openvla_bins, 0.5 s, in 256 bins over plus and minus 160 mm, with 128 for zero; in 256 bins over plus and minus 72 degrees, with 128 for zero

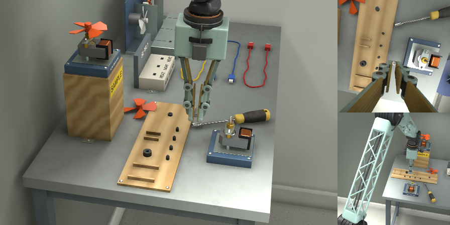R 68 -4 1377, -4 85 53, 99 10 -9, 9. Camera 841, 2 -85 -52

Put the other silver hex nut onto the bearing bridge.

188 128 113 130 72 94 7
